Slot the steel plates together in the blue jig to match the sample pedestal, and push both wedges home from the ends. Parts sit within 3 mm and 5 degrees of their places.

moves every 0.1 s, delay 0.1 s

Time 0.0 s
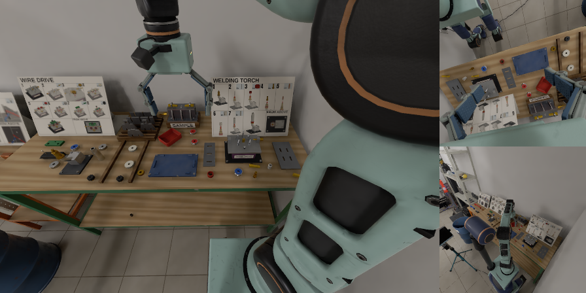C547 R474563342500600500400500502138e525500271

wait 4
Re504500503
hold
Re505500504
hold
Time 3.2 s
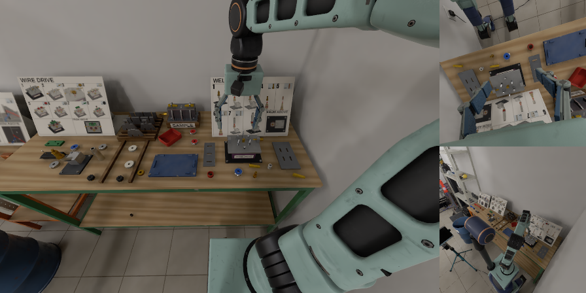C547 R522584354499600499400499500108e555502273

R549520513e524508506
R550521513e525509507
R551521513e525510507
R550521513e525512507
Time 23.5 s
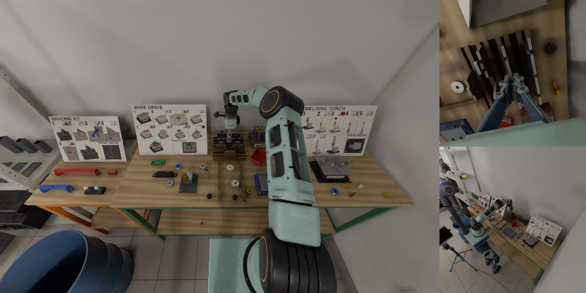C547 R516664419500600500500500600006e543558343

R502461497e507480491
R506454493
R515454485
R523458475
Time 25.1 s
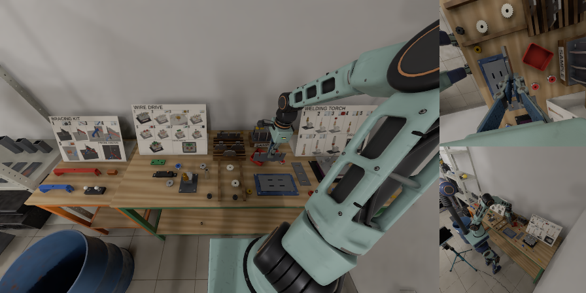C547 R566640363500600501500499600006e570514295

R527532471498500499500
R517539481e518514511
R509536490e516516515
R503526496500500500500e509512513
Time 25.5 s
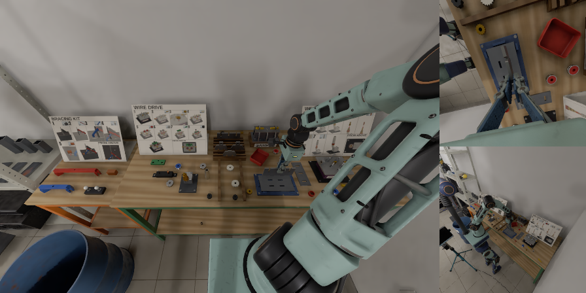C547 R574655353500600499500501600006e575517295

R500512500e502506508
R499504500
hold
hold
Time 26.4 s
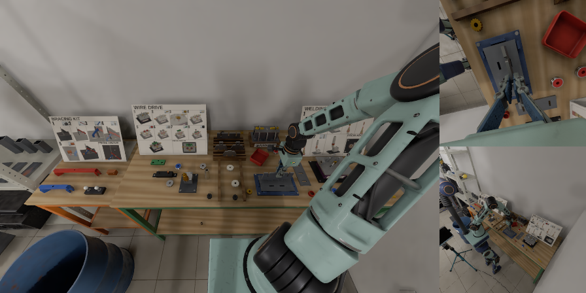C547 R575661353500600500500500600006e577521300

R500503500
R499503500
R499504500
R500503500
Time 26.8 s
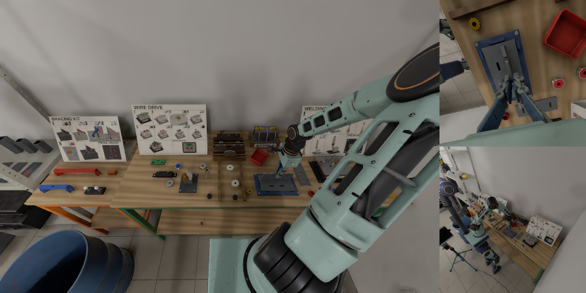C547 R574663353500600499500501600006e578522302

hold
hold
R500499500
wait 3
R500500500500500500516
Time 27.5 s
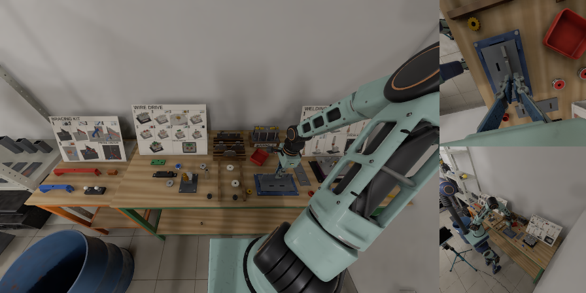C547 R574664353500600499500501600006e578523302

hold
hold
hold
R500498500
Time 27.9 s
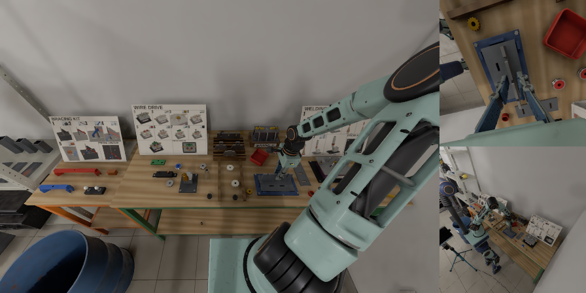C547 R574664353500600499500501600022e578523302

R500490499
R499481500
R496473504
R491470511
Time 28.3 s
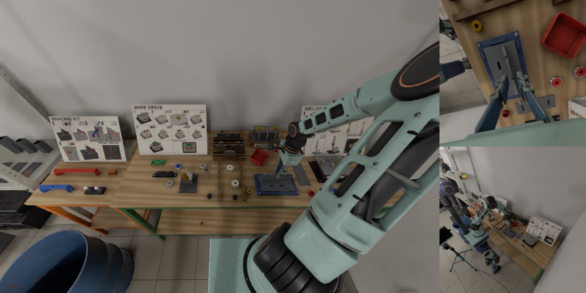C547 R574656354500600500500500600022e575519298

R482475524
R473482535e493504514
R469492540
R468497542
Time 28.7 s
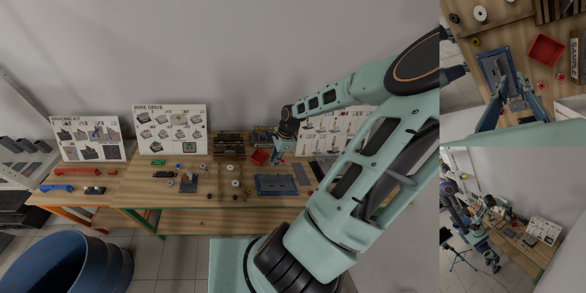C547 R564648368500600499500501600022e571519303

R468499542501500500500
R468499542
R469500541
R468500542e489522530
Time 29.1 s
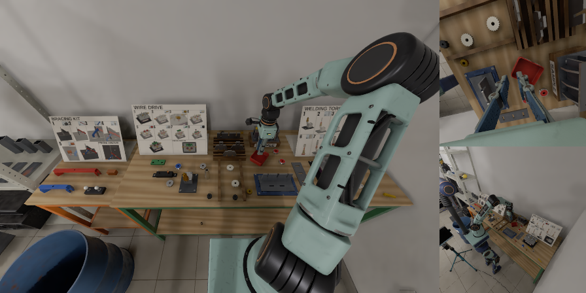C547 R552647383500600499500501600022e567524313

R468500542
R469500541
R468500542501500501500
R469500541
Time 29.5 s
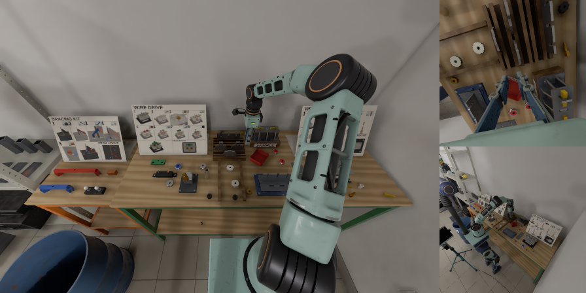C547 R537648404500600499500501600022e558538329

R469500541
R468501540
R469502540
R472503538
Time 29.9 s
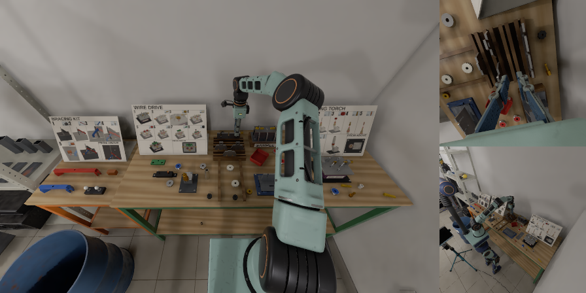C547 R525648420500600499500501600022e549549339

R479506529502501500500
R486507519
R495504509
R499501504
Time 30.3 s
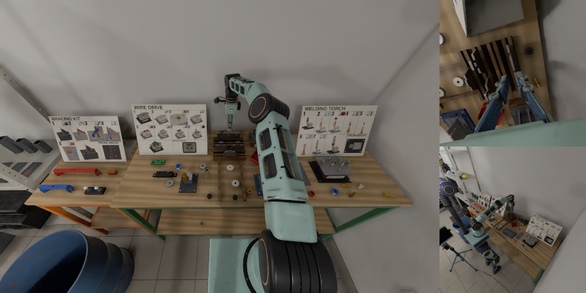C547 R517651431500600500501500600022e536566346

hold
hold
R500510501500499500500
R500521501
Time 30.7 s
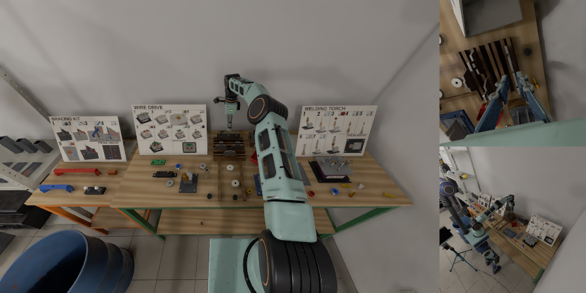C547 R517652432500600500501500600022e535567347

R499526501
R500524501
R500521501
R500519500e503511502
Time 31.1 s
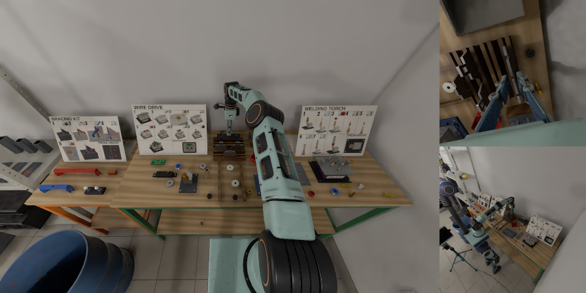C547 R516662432500600500500500600022e535573348

R500511500
hold
R500500500
R500500500500500500478
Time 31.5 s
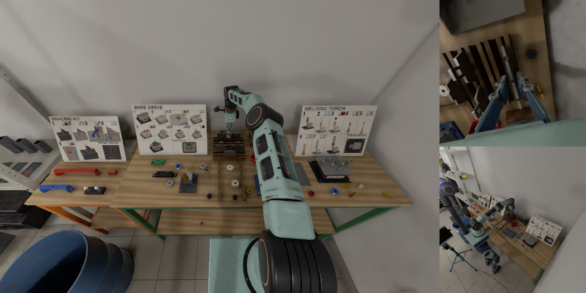C547 R516665432500600500500500600022e536575348

hold
R500500500
hold
hold
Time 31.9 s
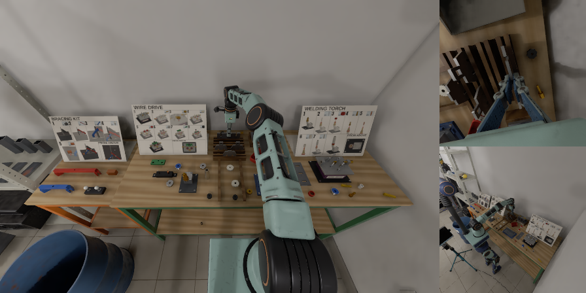C547 R516665432500600500500500600006e536575348

hold
hold
hold
R500490500
R500478499
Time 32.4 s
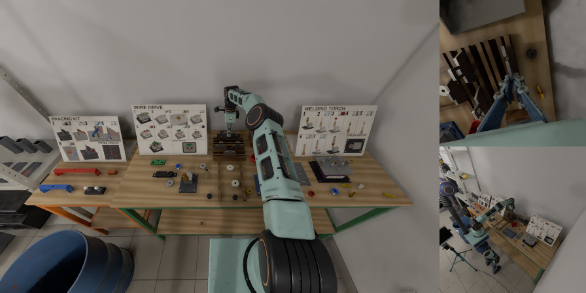C547 R516664431500600500500500600006e536574348

R502464498
R504455494
R510454486
R516458476
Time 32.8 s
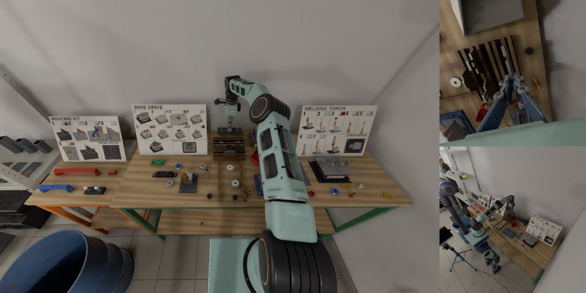C547 R518647429500600500500500600006e539560344

R523468466e533450475
R527480460
R530490457
R530495456
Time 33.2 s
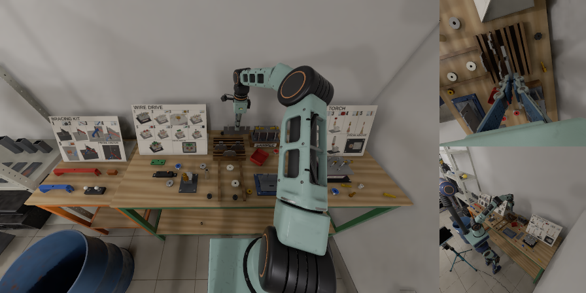C547 R528638415500600501500499600006e550543335

R531498455
R530499456e521473469
R531499455e520475468
R530499456e515478468
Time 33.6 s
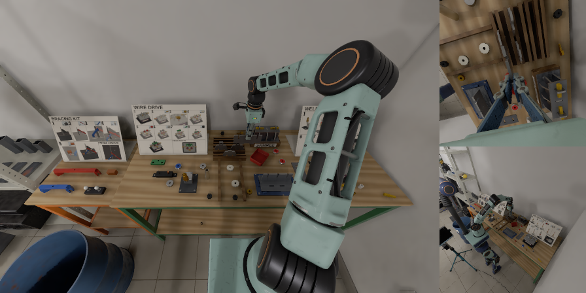C547 R543638393499600501500499600006e562526317

R530499456e512479467
R530499455e510480467
R531498455
R530499456
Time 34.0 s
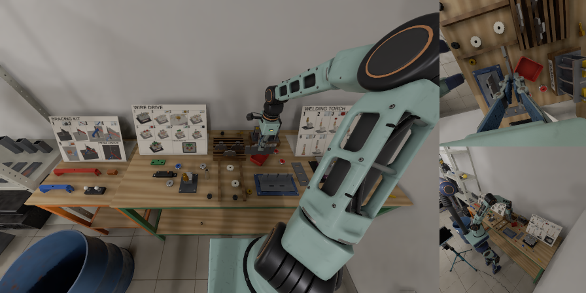C547 R554638375499600501500499600006e566519305

R530501456
R530504456
R529512458e507494478
R525522464
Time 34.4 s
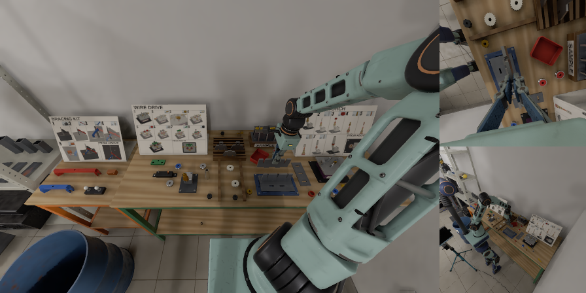C547 R568641354499600501500499600006e568511289

R520533472
R513538482
R506534490
R502524497
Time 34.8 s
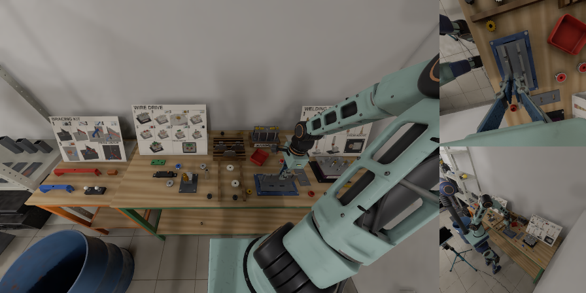C547 R574655345499600500500500600006e573514290

R500511499
hold
R500498500
hold
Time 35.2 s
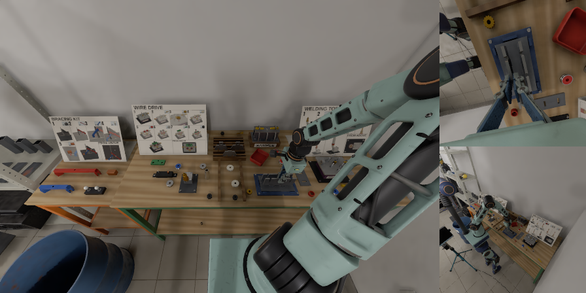C547 R574660345499600500500500600006e575517295

R500499500
R500501500
R500503500
R500503500
R500502500
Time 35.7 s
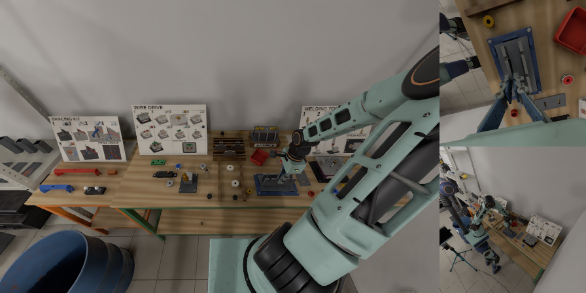C547 R575661345499600500500500600006e575518296

R500502500
R500503500
R499504500e503504502
R499504500e503504502
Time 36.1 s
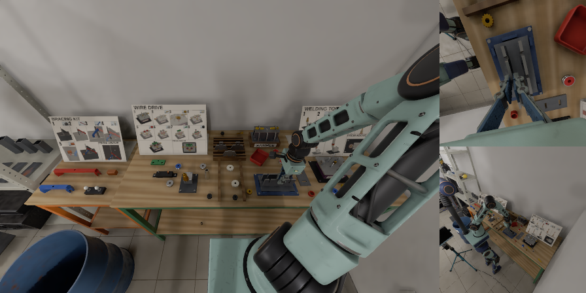C547 R574663345499600500501500600006e576519297

R500502500
hold
hold
R500499500
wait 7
R500500500500500500516
hold
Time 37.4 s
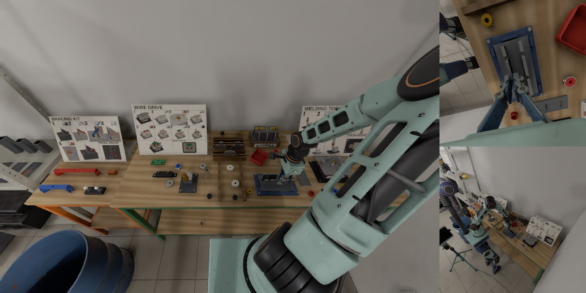C547 R574663345499600500500500600006e576519297

hold
hold
R500499500
R500491499
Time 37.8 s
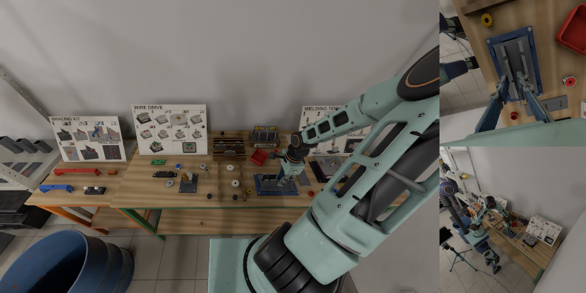C547 R574663345499600500500500600022e576519297

R499482500
R495474503
R490470508
R478475518
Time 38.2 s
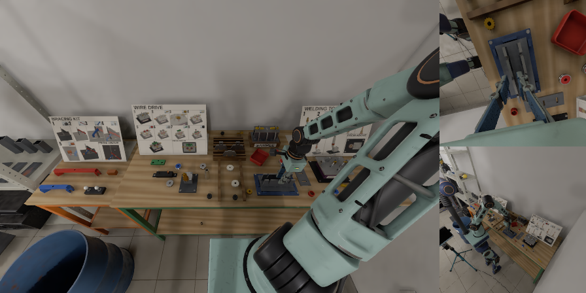C547 R573655346499600501500499600022e572514292

R467482528e488499510
R460491534e489505520
R458496534e489508526
R458499534e488509528
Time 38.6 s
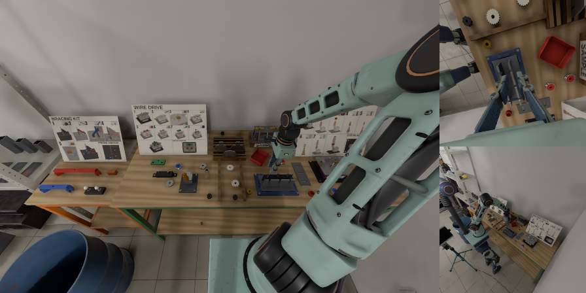C547 R559648358499600500500500600022e566515299

R459500534e488511528
R460500533e487513527
R460500533501500500500e486513526
R459500533e484515527
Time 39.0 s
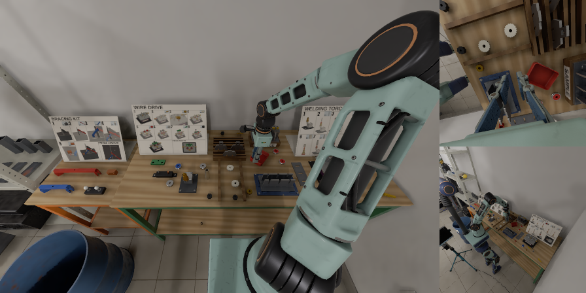C547 R541648373500600500500500600022e560520311

R459500533e483516527
R461501532
R462502531
R469504525
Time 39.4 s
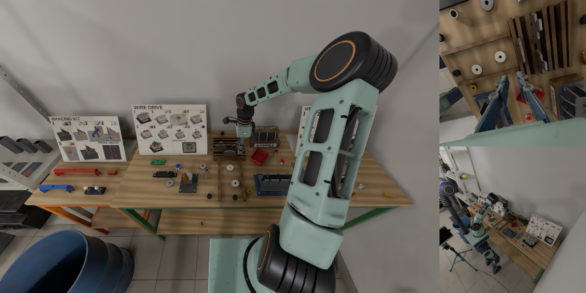C547 R526648385500600500500500600022e555526321

R479505517
R490504509
hold
R500500500
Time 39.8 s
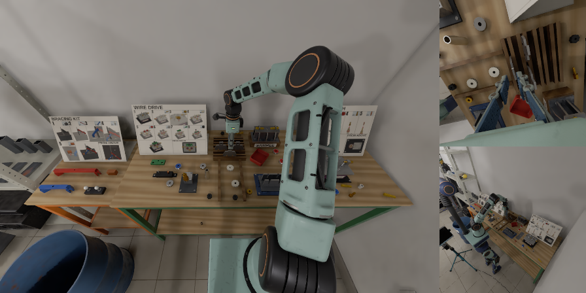C547 R516650394500600500500500600022e549532328

hold
R500501500
R500509501
R500519501
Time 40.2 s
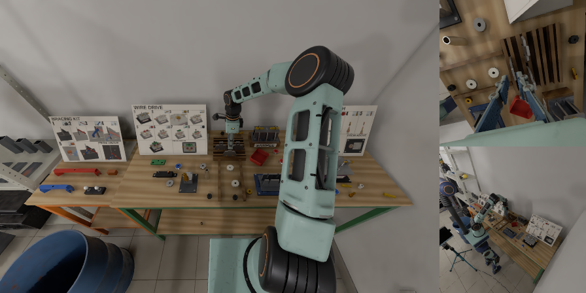C547 R516650394500600500500500600022e549533328

R500523501e502513509
R500523501
R500521500
R500519500
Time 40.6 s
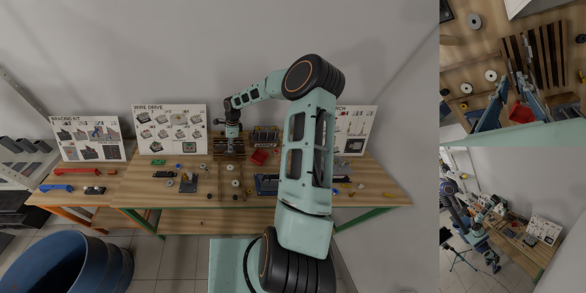C547 R516659394500600500501500600022e549537331

R500511500
hold
hold
R500500500500500500478
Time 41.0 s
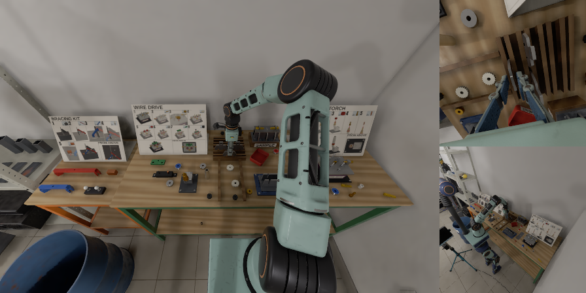C547 R516664394500600500500500600022e548539333

hold
hold
hold
hold
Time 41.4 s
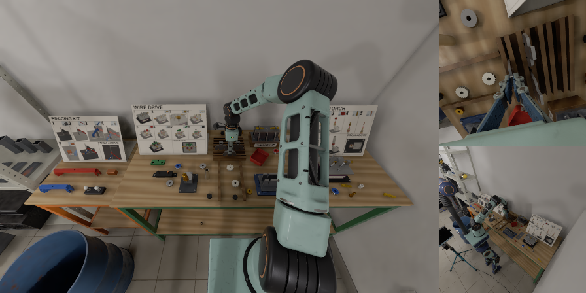C547 R516664394500600500500500600006e548539333

hold
hold
hold
R500489500
R501476500500498500500
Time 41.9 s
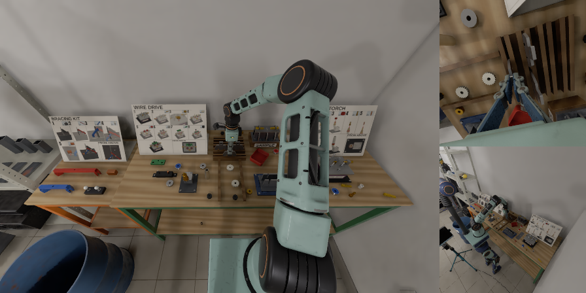C547 R516664394500600500500500600005e548539333

R503464498500493500500
R507458494500488500500e511479481
R516457487500484500500e518476475
R524461481500482500500e520476472
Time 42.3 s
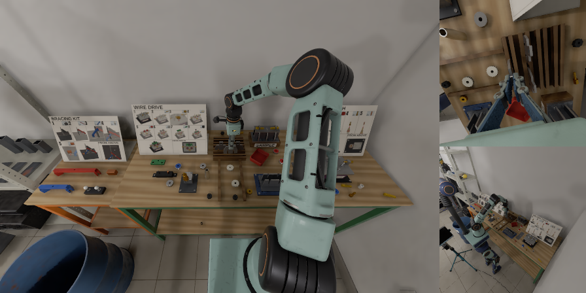C547 R518648392500600501487499599005e553529324

R527473479499477500500e521481474
R529486479499472499500e522488478
R534494475499470499500
R540497470499472500500
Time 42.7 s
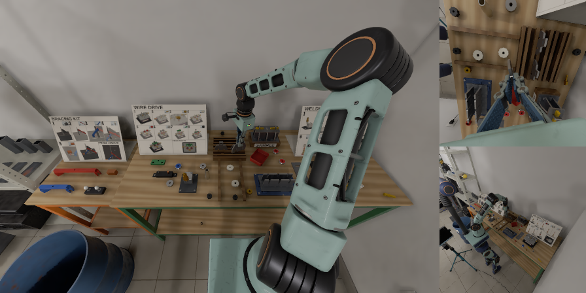C547 R530638383500600501452499588005e563522312

R543499466499473500500
R545500466499474500500e526491467
R544500467499475499500e525493467
R543500468499474499500
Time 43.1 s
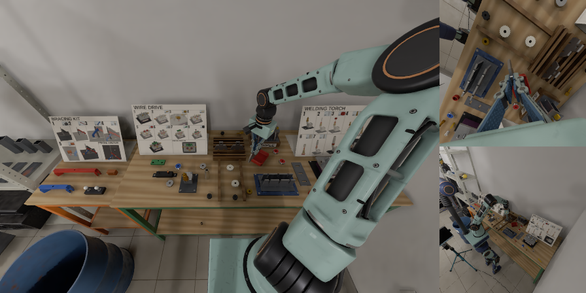C547 R549638369499600501421499562005e573517297

R540500469499471499500
R534502473499471500500
R532505476499474500500e520504476
R530508477499479500500e520506480
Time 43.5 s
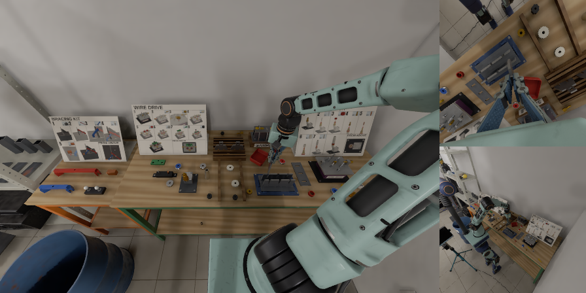C547 R565638356499600501403499524005e582517285

R524512482499483499500e517507487
R515515489500487499500e513508496
R507511496500492500500e506505500
Re501502500
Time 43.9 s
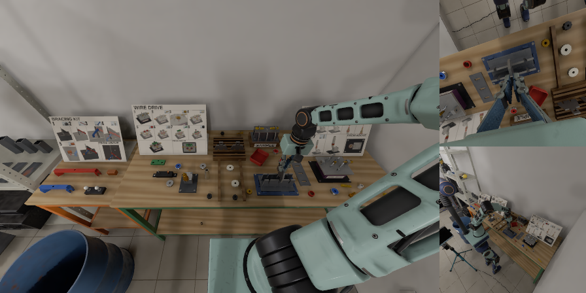C547 R574644349500600500400500501005e588520281

R500499499
hold
hold
R500501501500501499500
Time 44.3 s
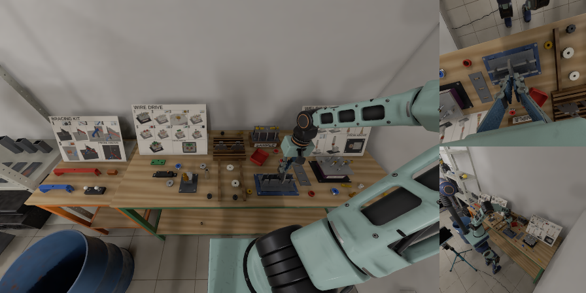C547 R574644349499600500400499499005e587520281

R500502501499501499500
R499503501499501500500
R499503500
R500503500
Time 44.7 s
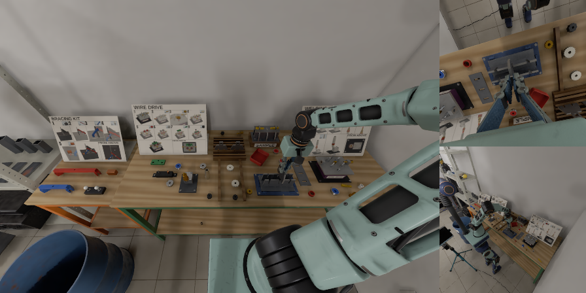C547 R574645349500600499400500501005e587520282

R500504500
R500508500
R500511500
R500512500
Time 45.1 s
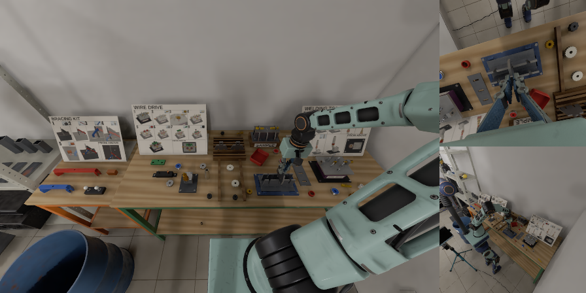C547 R574648349500600499400500501005e588522284

R500512499
R500510500
R500509500
R500510500e505506505
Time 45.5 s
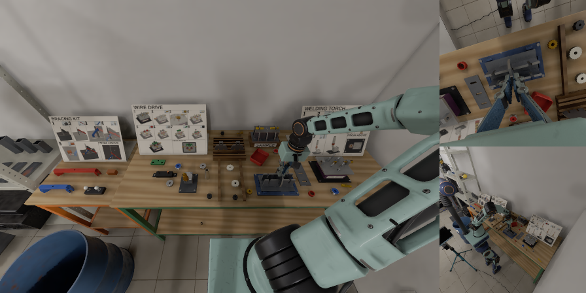C547 R574653349500600499400500501005e590524287

R500512500e506507506
R500513500e504507507
R500511500e503506507
R500509500
